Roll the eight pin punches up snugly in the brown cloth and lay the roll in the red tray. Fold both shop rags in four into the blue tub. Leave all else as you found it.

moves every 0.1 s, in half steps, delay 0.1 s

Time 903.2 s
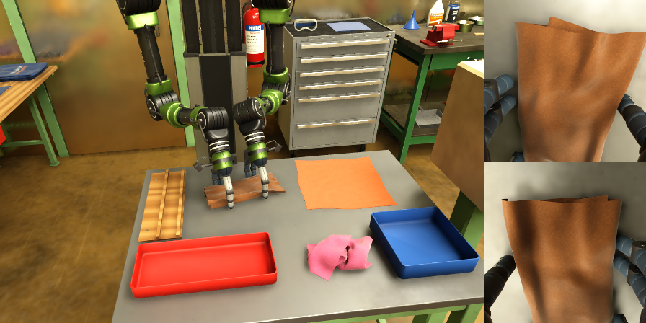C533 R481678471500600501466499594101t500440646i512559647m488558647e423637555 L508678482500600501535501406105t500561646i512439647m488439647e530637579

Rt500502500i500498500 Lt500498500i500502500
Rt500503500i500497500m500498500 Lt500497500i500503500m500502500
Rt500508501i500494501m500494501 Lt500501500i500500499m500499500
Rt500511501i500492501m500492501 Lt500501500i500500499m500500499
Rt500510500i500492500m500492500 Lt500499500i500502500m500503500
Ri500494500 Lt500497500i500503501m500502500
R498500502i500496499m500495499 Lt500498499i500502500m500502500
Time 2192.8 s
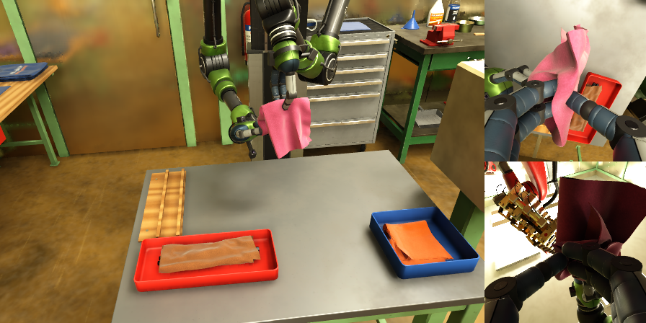C533 R511618460544457421587500549000t500493642i512506644m488509645e471611586 L525597454500600497530497405001t500509642i512489646m488492645e558597526

R507516515519494512500 L521534506500486502500
R509518513521494512500 L523534508500486502500
R511518513521494512500 L525536508502488502500
R511518511519494512500 L525536508502488502500
R513520511519494512500 L527536506500486502500
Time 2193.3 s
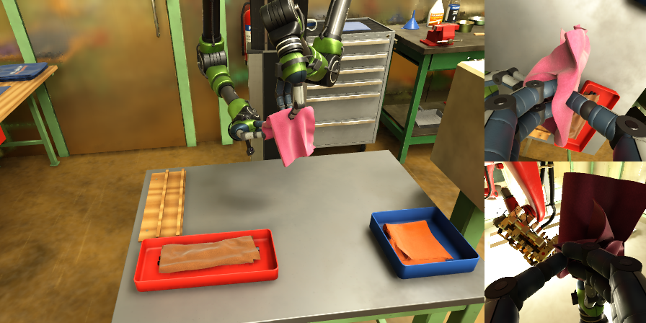C533 R513622463550472418585500552000t500494642i512505644m488509645e468609592 L529604455499600498539498408001t500508642i512489646m488492645e562600529

R513520509519494512500 L527536506500486502500
R513518509519492512500 L527536506500486502500
R513518507521492512500m500486494 L527536508500486502500
R513516507519492512500 L525534508500486502500
R512518505519494512500t500514493 L525534508500484502500
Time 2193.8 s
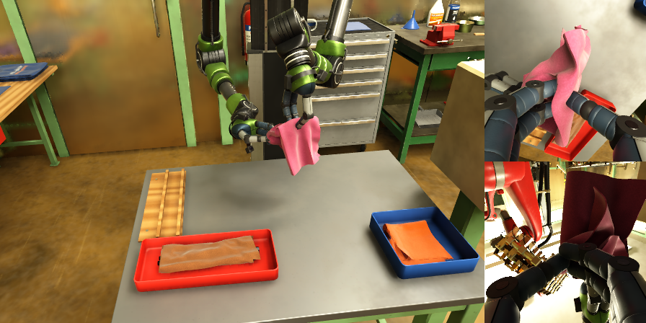C533 R515626464556488418583500556000t500496641i512502643m488508645e467608596 L534611456497600498548499412001t500508642i512489646m488492645e566603533

R514518503517494513500 L525532508500482504500
R514518499515492515500 L527532508500480504500
R514518499515492513500i500492496 L527532508500478504500
R514518497515492513500m500485493 L527532508500478504500
R516518497515492513500t500514492 L527532508500478502500
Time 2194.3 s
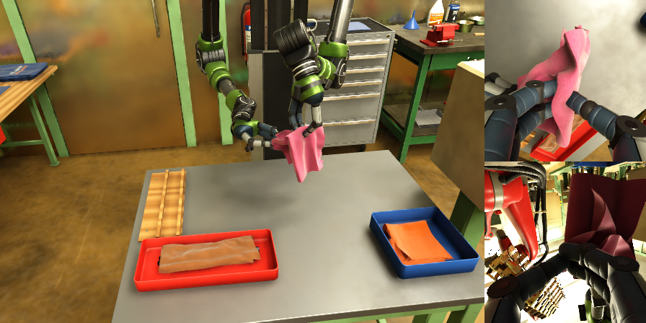C533 R518630464560502420580501560000t500496642i512502643m488509645e467608596 L539618457495600498558501419001t500508642i512489646m488492645e569605536

R518518494515492513500 L527532508500478502500
R518516494515492513500 L527532508500478502500
R517516492515492513500 L527530508500478504500
R517516492515492515500 L527532508500478504500
R517518492515492515500 L527530508498478504500
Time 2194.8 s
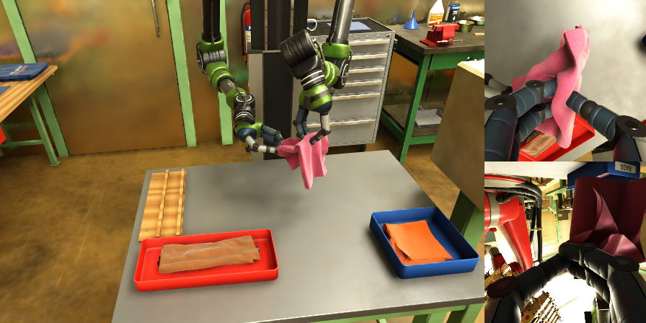C533 R521634462564516424576501565000t500496642i512502643m488509645e468609595 L544625458494600497570503429001t500508642i512489646m488492645e572607540

R520518494515492513500 L527530508498478502500
R519518492515492513500 L525528508500478502500
R519516492515492513500 L523528508500478502500
R517516492515492513500 L521526508500478504500
R517516492515490513500 L521526506500478504500
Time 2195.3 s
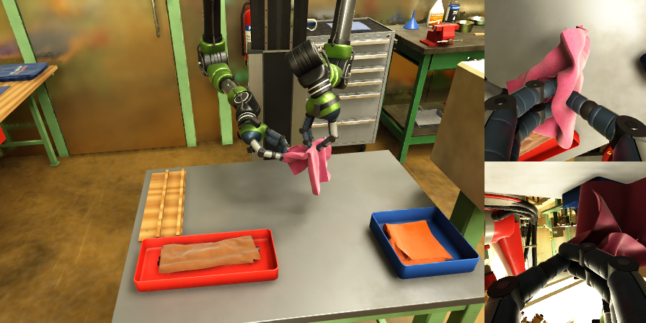C533 R525638460566529430573500569000t500496642i512502643m488509645e469610591 L549631459492600496580504440001t500508642i512489646m488492645e575608542

R517516492513488513500 L521526506500480504500
R517516492509486511500 L521526506498480502500
R517518492507484511500 L521528508498482502500
R517518490507482509500 L519528508498482502500
R519518488507482509500 L519528508500484502500
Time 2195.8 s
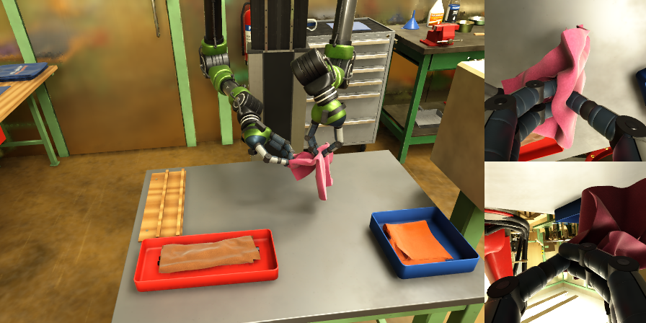C533 R528642459569539439566501575000t500496642i512502643m488509645e471611587 L553636460490599494587506452001t500508642i512489646m488492645e577609545

R519518486505482510500 L519528506500484502500
R519518486505482510500 L521528506498482502500
R519518486505482510500 L519528506498482502500
R519516486507482509500 L519528506498482504500
R519516488507482509500 L517526507500484504500
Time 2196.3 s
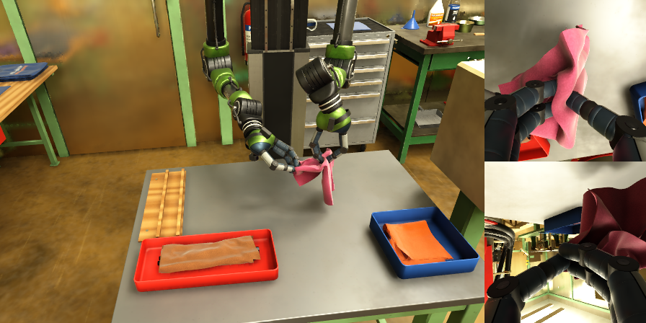C533 R532646456573546449557501582000t500496642i512502643m488509645e474612581 L556642461489599493592507462001t500508642i512489646m488492645e579610547

R517514488507482509500 L515524507500484504500
R515514489505482510500 L513520507498484502500
R511510491505482510500 L512518505498482502500
R509508491505482510500 L510514505498482502500
R508504495507482509500 L508510503500482502500
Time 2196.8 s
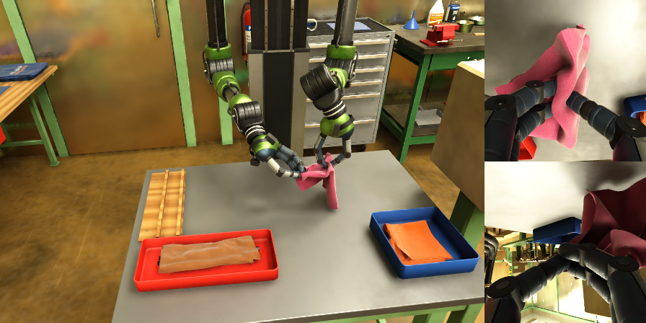C533 R535649454575553460546501589000t500496642i512502643m488509645e476612574 L559647462488599491596509473001t500508642i512489646m488492645e580610549

R506502495507482509500 L504506504500484502500
R504500500505486508500 L502504504500488502500
R502500500
hold
hold
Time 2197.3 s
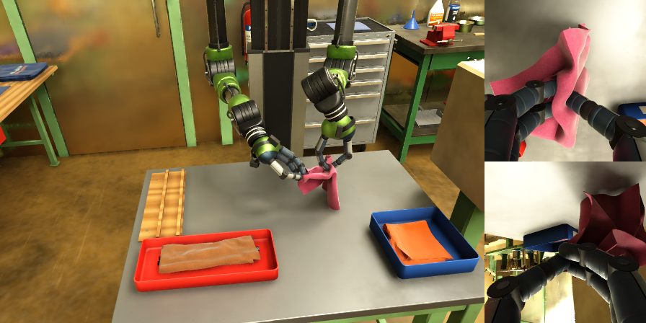C533 R536650453576558470537500593000t500496642i512502643m488509645e478612570 L560648462488599490598510482001t500508642i512489646m488492645e581610549

hold
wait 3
R500498502
hold
hold
hold
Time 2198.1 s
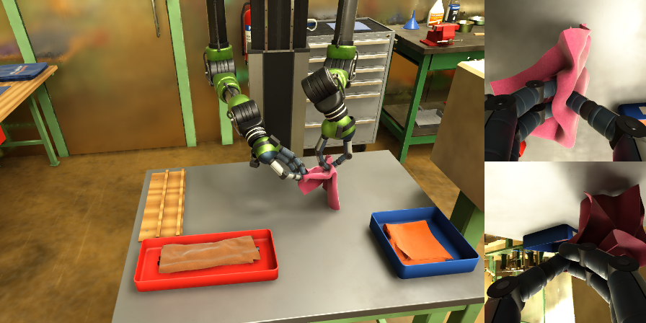C533 R536650453576558470537500593000t500496642i512502643m488509645e478612569 L560648462488599490598510482001t500508642i512489646m488492645e581610549

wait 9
R498502502 L498500502
R496504502 L496504502500498500500
R490510503500500502500 L490510503
R486514501 L486516503500496500500
R482518502500500504500 L480522506
R480520502 L478526506500496500500
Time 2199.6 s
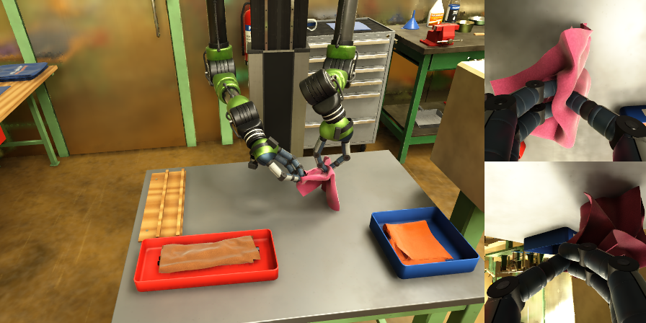C533 R534652453575558470537500593000t500496642i512502643m488509645e478612570 L558650462488599490598510483001t500508642i512489646m488492645e580610549

R478522502500500504500 L476526506
R476522502 L476526506498496500500
R476522502502500504500 L476524506
R478520504 L476524506500496500500
R478520504502502504500 L476524506502496502500
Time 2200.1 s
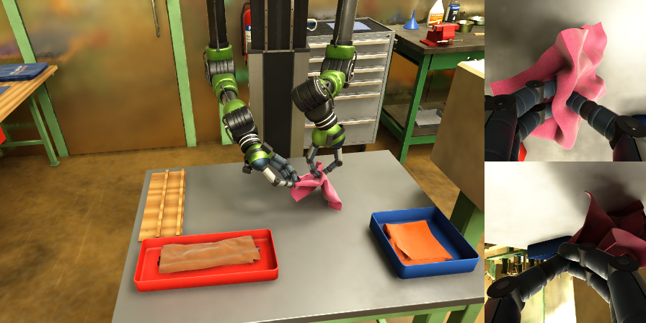C533 R530657453574560470537500593000t500496642i512502643m488509645e478612570 L553656463488599489598510485001t500508642i512489646m488492645e579610549

R476520502 L474524504502496502500
R474520502502502504500 L472524504502496502500
R474518502 L472524504
R472518502500502504500 L472524506500496502500
R472518502500502504500 L472522506500496502500
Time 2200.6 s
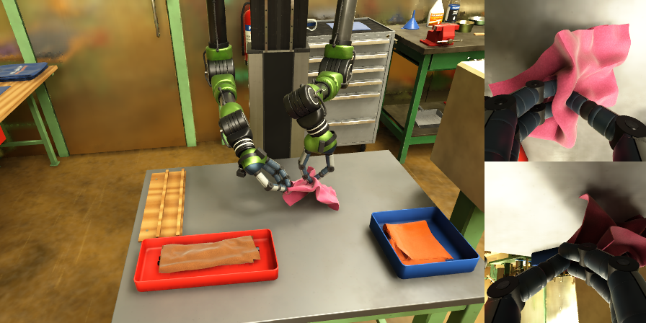C533 R525661453572562471538500593000t500496642i512502643m488509645e478612570 L548661463488599490599511488001t500508642i512489646m488492645e578610548

R474516502500502504500 L472520506500496502500
R474514502500502504500 L472520504502496502500
R474514502502502504500 L472520504
R474514502 L472518504
R472512502 L472518506502498500500
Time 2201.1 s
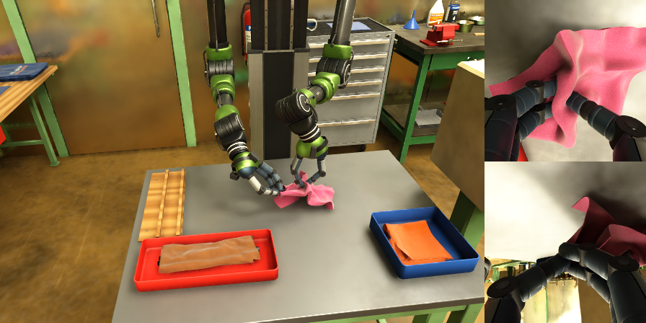C533 R520664453570564470539500592000t500496642i512502643m488509645e477612571 L542665464487599491599512490001t500508642i512489646m488492645e576609546

R472512502500500502500 L472516504502496500500
R472510502500502504500 L472516504
R474510502 L472516504502498500500
R474510502 L472516506504498500500
R474508502 L474514504
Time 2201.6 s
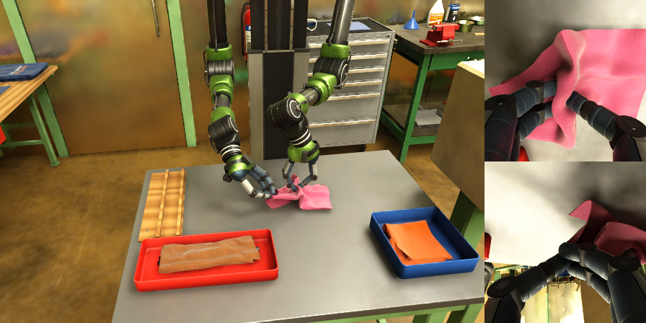C533 R514667453569566470540500592000t500496642i512502643m488509645e478612571 L537669465487599492599512492001t500508642i512489646m488492645e573608544

R474506502500502502500 L474512504502496500500
R474504502 L474510502502498500500
R476504502502502504500 L476508504502498500500
R476502502 L476506502502498500500
R476502502 L476506502
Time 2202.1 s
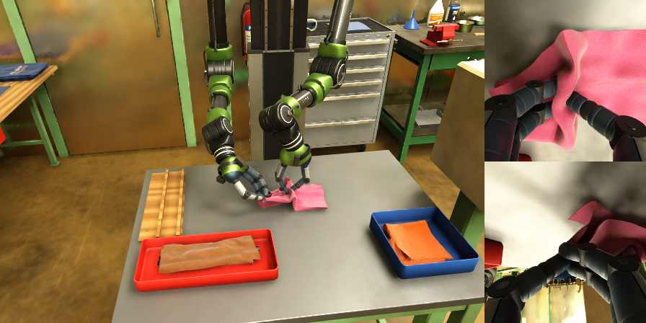C533 R509668453568567470541500591000t500496642i512502643m488509645e478612571 L531671465488599493599512494001t500508642i512489646m488492645e570607541

R476502502 L476506502502498502500
R478502500500502502500 L476506504
R480500500 L478504502502498502500
R484500501 L482502504
R488500501500502502500 L488502503502498500500
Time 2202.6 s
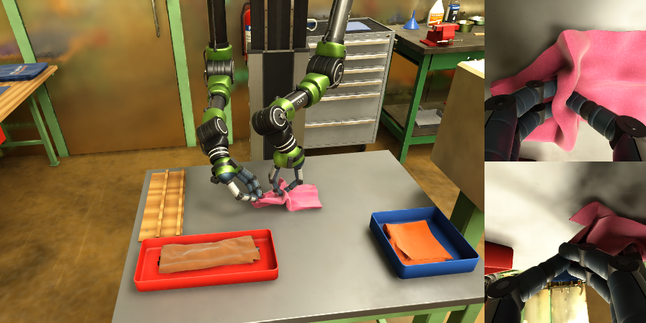C533 R504669453567568470541500591000t500496642i512502643m488509645e478612571 L526673465487599495599512495001t500508642i512489646m488492645e567606539

hold
L498500502
hold
hold
hold
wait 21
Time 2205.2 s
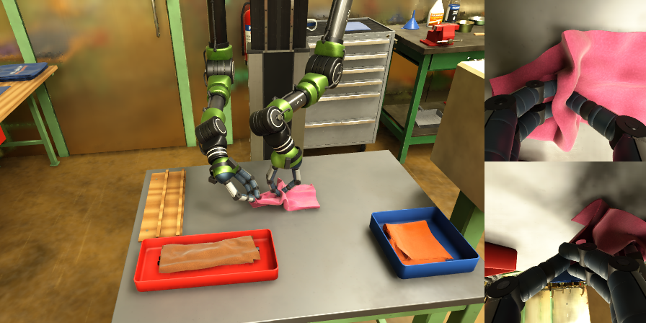C533 R503669453566568469542500591000t500496641i512502643m488509645e478612571 L525673465487599495599512496001t500508642i512489646m488492645e566605538

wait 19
Lt500484492
hold
hold
hold
hold
hold
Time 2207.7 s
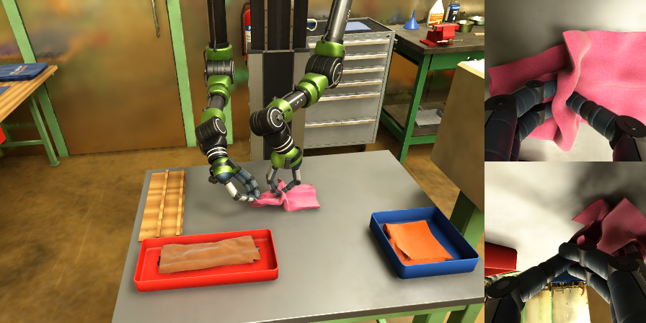C533 R503669453566568469542500591000t500497641i512502643m488509645e478612571 L525673465487599495599512496001t500508642i512489646m488492645e566605538

hold
hold
hold
hold
hold
hold
hold
hold
hold
hold
Rt500513493
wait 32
Lt500486493i500514494m500511495
L504500502t500495498i500506497m500503498
L506500501t500507502i500496500m500493501
L508502501t500510503i500494501m500491502
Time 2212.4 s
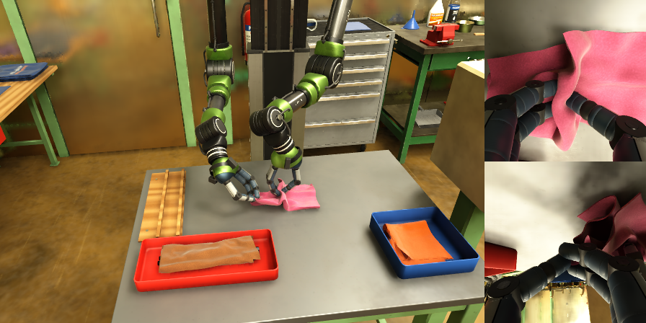C533 R503669453566568469542500591000t500497641i512502643m488509645e478612571 L525673465487599495599512496001t500508642i512489646m488491645e566605538

L508500501t500515503i500489501m500487502
L508500501t500508502i500494501m500494501
L508498501t500507500i500493500m500494500
L508498501500500498500
L510496501500502498500t500505500i500495500m500495500
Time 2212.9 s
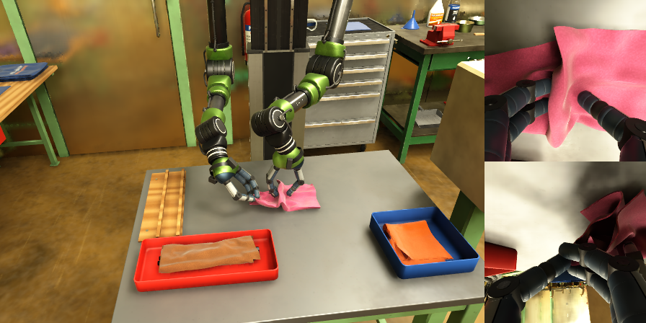C533 R503669453566568469542500591000t500497641i512502643m488509645e478612571 L527673465487599495599512496026t500522646i512480647m488479646e567605538

L510492501i500496500m500496500
Rm500484493 L510490503500502498500t500504500i500495500m500495500
L510486503500504498500t500504500m500496500
L514480501500508496500
Ri500491496 L516472499500514496500i500498500m500498500
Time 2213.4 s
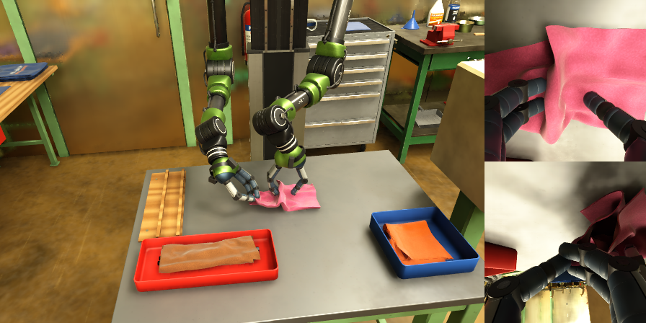C533 R503669453566568469542500591000t500497641i512502643m488509645e478612571 L528672465489599495599511495039t500529646i512473647m488473646e567606539

Rt500513493 L522464498500520496500
L524456498502522496500t500501500i500498500m500499500
L528458498502524496500i500499500m500499500
L528466498502524496500
L528480498500528496500
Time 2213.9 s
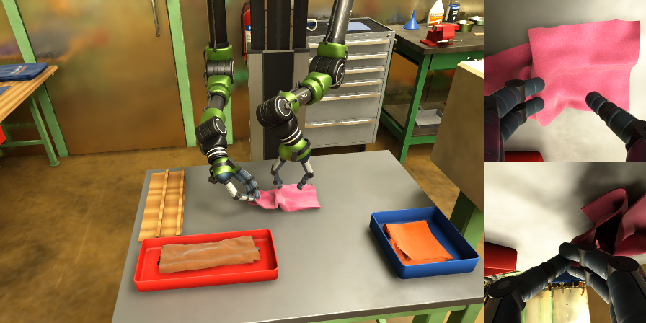C533 R503669453566568469542500591000t500498641i512502643m488508645e478612571 L532665465491600497598508483043t500530646i512470647m488471646e569607541

R500498502 L528488498500534496500
L528494498498540496500
L528498498498542496500t500499500i500501500m500501500
L528500498498544498500
L528500498498544498500
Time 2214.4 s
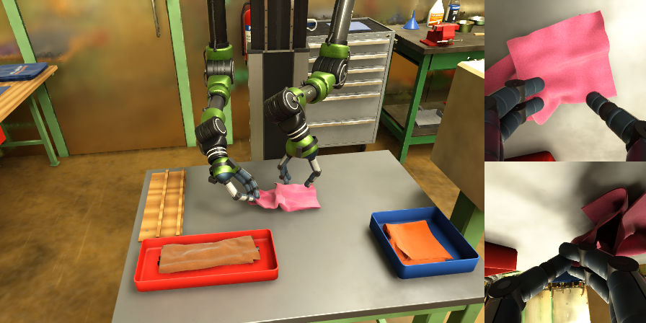C533 R503669453566568469542500591000t500498641i512502643m488508645e478612571 L538663464493600499592506460043t500531646i512470647m488470646e573608544

L528502498498544498500
L528500498498542498500
L526502498498542498500
Rm500485493 L524500498498542498500t500499500i500501500
L522502498498542498500
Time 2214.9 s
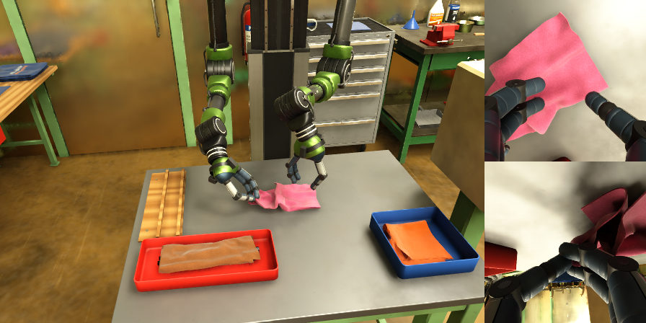C533 R503669453566568469542500591000t500498641i512502643m488507645e478612571 L543663463494600500576505435042t500530646i512471647m488471646e577610549

L518502498496544498500
L514502499496544498500
L512504499498542498500t500499500
L508506497498540498500i500501500m500502500
L506510497500540496500i500501500m500500501
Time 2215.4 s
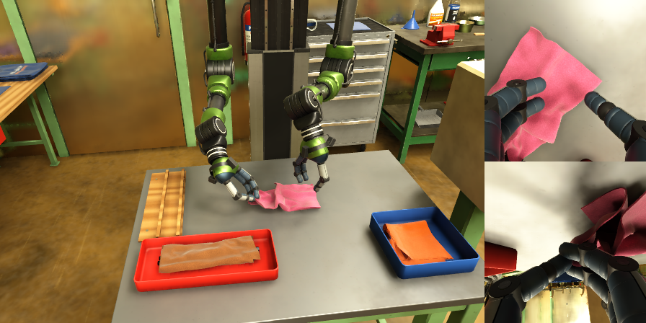C533 R503669453566568469542500591000t500498641i512502643m488507645e478612571 L546663462495600500553502415040t500529646i512472647m488471646e580611553

L504514496500538496500t500496499i500503499m500503499
L502516496502538496500t500499500i500502500m500502500
L502516498502538496500t500496499i500503499m500504499
L502514498502536496500t500501500i500500501m500501500
L502508500500526498500
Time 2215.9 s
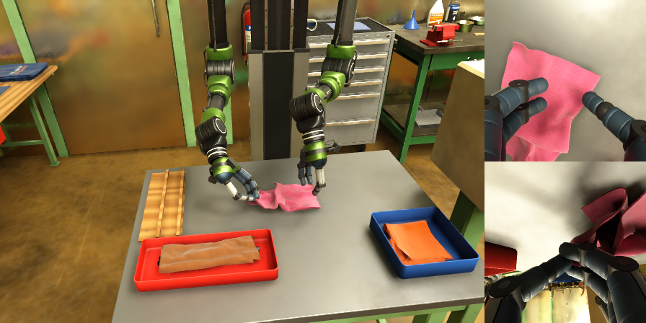C533 R503669453566568469542500591000t500498641i512502643m488506645e478612571 L547666461498600502529502404035t500526645i512474646m488474646e582611555

hold
hold
hold
hold
hold
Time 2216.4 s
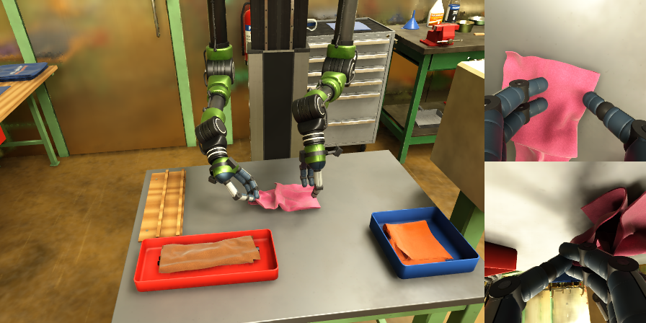C533 R503669453566568469542500591000t500498641i512502643m488505645e478612571 L547668461499600502518502402036t500527645i512474647m488475646e582611555

Rt500512493i500490495
hold
L500498502500502500500i500501499
L502502500500506500500
L502506500500512500500
L504512498500516500500t500497500i500503500m500502500
L504518496500518500500t500499500i500500501m500501500
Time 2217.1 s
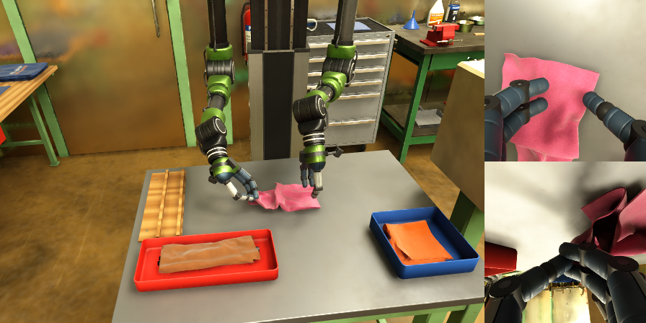C533 R503669453566568469542500591000t500499641i512503643m488503644e478612571 L547668461500600502514502401035t500527645i512475646m488475646e582611555

L505522494498518500500t500496499i500503499m500503499
L505526492498518500500t500501500i500501500m500499500
L505526494498518500500t500501501i500499500m500500501
L504524496500518500500t500501501m500499501
L504522500500514500500
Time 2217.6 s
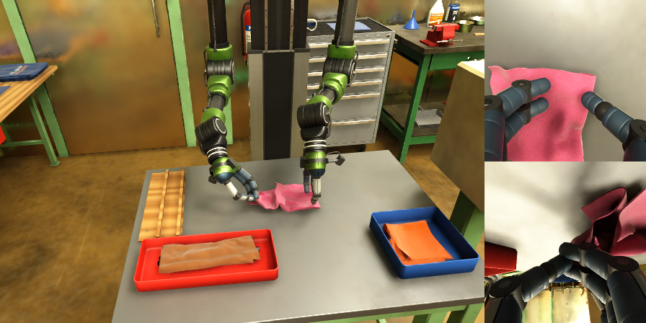C533 R503669453566568469542500591000t500499641i512503643m488503644e478612571 L548673459500600502502502400033t500526645i512476646m488475647e583611555

L502520500
L502518502
L500518502
L500514502
L500510502
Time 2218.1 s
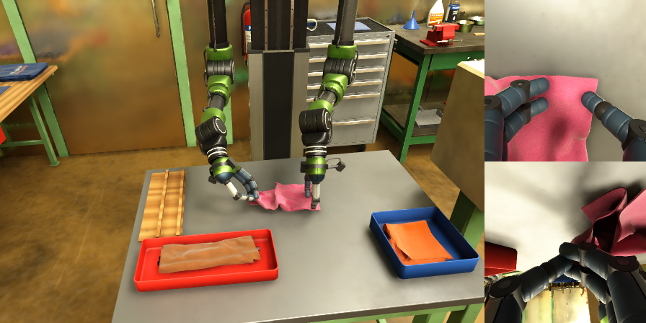C533 R503669453566568469542500591000t500499641i512503643m488503644e478612571 L549677459500600502497502400033t500526646i512475646m488475647e583611555

hold
hold
hold
Lt500497500i500502500m500503500
Lt500491497i500507498m500507498
Lt500486495i500511497m500512497
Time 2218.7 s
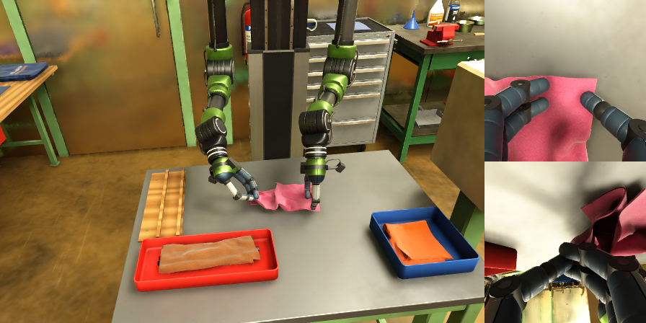C533 R503669453566568469542500591000t500499641i512503643m488503644e478612571 L548677459500600501497501400030t500523645i512476646m488477647e583611555

hold
Lt500496500i500504500m500504500
L500500502t500501502i500500501
Lt500504502i500498501m500498501
Lt500507502i500496501m500495501
Lt500508503i500494502m500493502
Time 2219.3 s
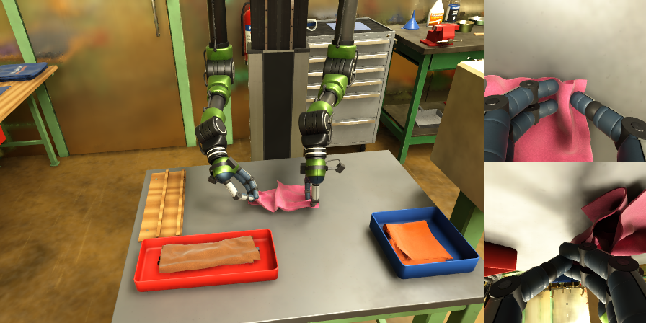C533 R503669453566568469542500591000t500499641i512503643m488503644e478612571 L548678459500600501497501400013t500515643i512485644m488485645e583611555

Lt500508503i500494503m500493502
Lt500507502i500495502m500494501
Lt500505501i500497501m500497501
Lt500503501i500498501m500499501
Lt500501500i500500501
Lt500494499i500505499m500505499
Lt500488496i500509497m500509497
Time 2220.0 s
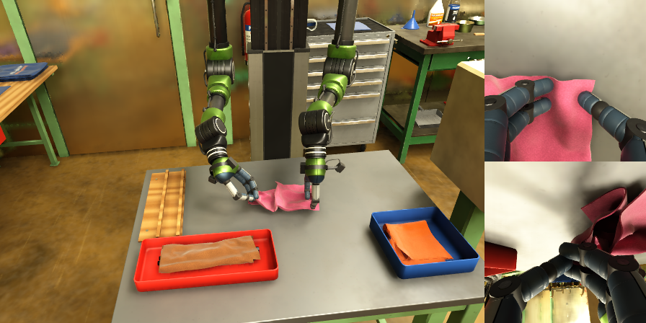C533 R503669453566568469542500591000t500499641i512503643m488503644e478612571 L548677459500600501497501400026t500522645i512480647m488478647e583611555

Lt500488496i500509497m500510497
Lt500494499i500505499m500505499
Lt500500501i500501501m500501501
Lt500502502m500499501
Li500499501
Lt500502501
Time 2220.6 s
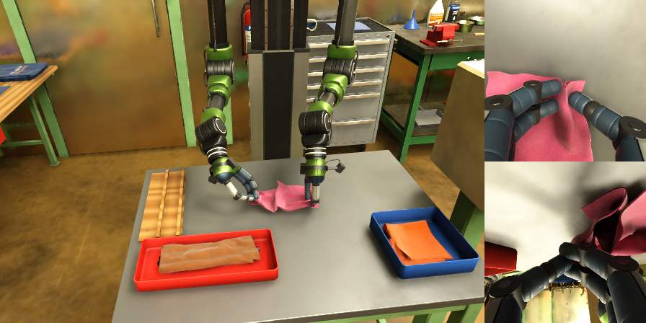C533 R503669453566568469542500591000t500499641i512503643m488503644e478612571 L548678459500600501497501400008t500512643i512488645m488486645e583611555

L500502502502500500500t500504501i500497501m500498501
L500500502506500499500t500504502
Lt500504502i500496502
L500500500508500501500t500499502i500502501m500503501
L502502500508500501500t500498501
Lt500497501i500504500m500504500
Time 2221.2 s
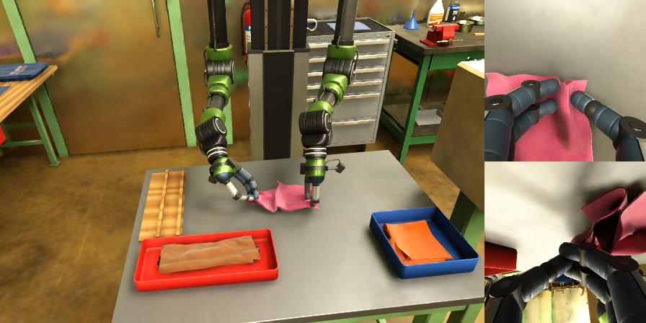C533 R503669453566568469542500591000t500499641i512503643m488503644e478612571 L548677459500600504497504400011t500514645i512486646m488485646e582611554

Lt500496500i500504500m500505500
Lt500496501i500504500m500505500
Lt500496500i500505500m500506499
Lt500496500i500505500m500506499
L500504504t500501500i500506499m500507499
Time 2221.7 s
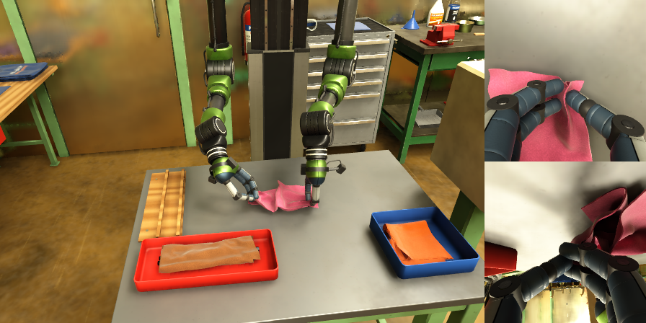C533 R503669453566568469542500591000t500499641i512503643m488503644e478612571 L548677458500600506497506400002t500509646i512490647m488490647e582611552

Li500507499
Li500507499m500508499
Lt500499500i500507499m500508499
Lt500494498i500505497m500506497
Lt500485493i500512494m500512494
Lt500477488i500518490m500518490
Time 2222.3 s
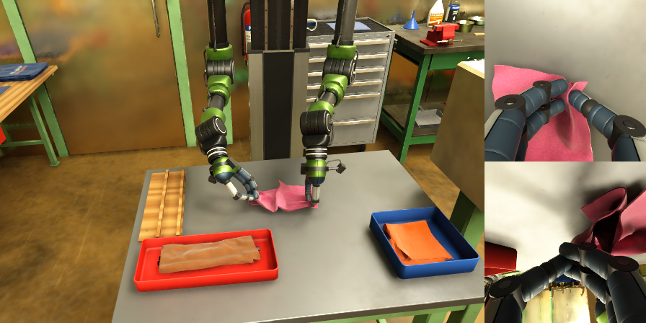C533 R503669453566568469542500591000t500499641i512503643m488503644e478612571 L548677459500600507497507400000t500511646i512494647m488494648e582611552

Lt500475487i500520490m500520489
hold
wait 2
L500502504
L500498504
L502492504
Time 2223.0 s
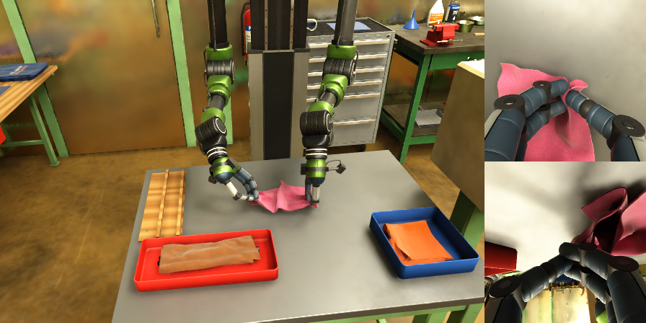C533 R503669453566568469542500591000t500499641i512503643m488503644e478612571 L548677459500600507497507400000t500509645i512495647m488495647e582611552

L502486502498500500500
L502480502t500478488
L500476500
L500480500
L500484500498500500500
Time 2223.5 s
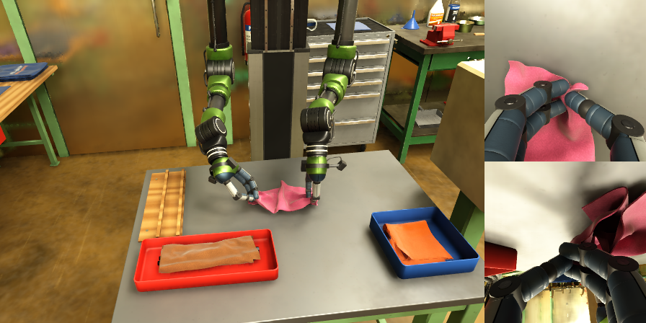C533 R503669453566568469542500591000t500499641i512503643m488503644e478612571 L549674459500600506497506400000t500508645i512495647m488496647e582611553

hold
hold
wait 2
R500494502 L500494502
R500488502 L502488502498498500500
R498480504500500502500 L502480500
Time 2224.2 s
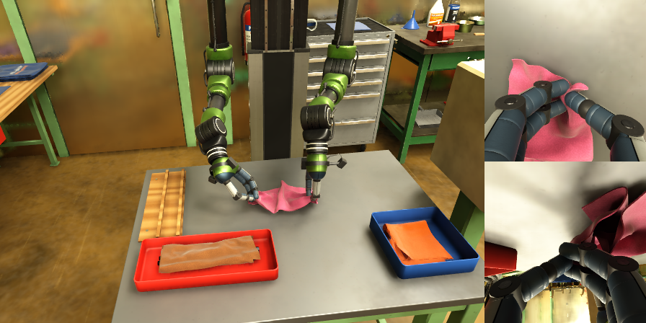C533 R503669453566568469542500591000t500499641i512503643m488503644e478612571 L549673458500600505497505400000t500508645i512495647m488496647e582611553

R497474506 L502474500
R497468506 L502468498498498500500
R495466506502500502500 L504466498498498500500
R497466506 L504466500498498500500
R497466506502498502500 L504466500498498502500
